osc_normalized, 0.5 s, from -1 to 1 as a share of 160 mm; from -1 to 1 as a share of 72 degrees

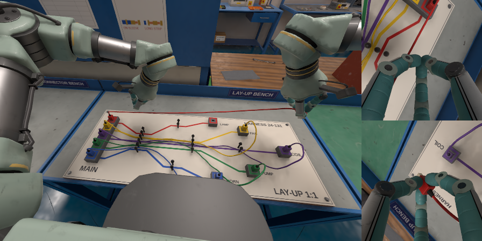R 449 -342 1040, 0 -56 -83, -1 83 -56, 10, tips 0 -7 145, 13 7 146, -15 7 146. L 496 225 973, 14 52 -84, 39 75 53, 0, tips 0 6 148, 7 -4 147, -6 -4 148. Base. Camera 104 7 1340, 66 7 -75, 10 -99 0

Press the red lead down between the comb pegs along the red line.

[0.000, -0.018, -0.001, 0.002, 0.000, 0.000, 1.00, 0.000, 0.000, 0.000, 0.000, 0.000, 0.000, 0.000, 0.000, 0.000, -0.073, -0.214, -0.188, 0.077, 0.007, 0.161, 1.00, 0.000, -0.008, -0.009, -0.017, 0.004, -0.007, 0.010, 0.007, -0.006, 0.000, 0.000, 0.000]
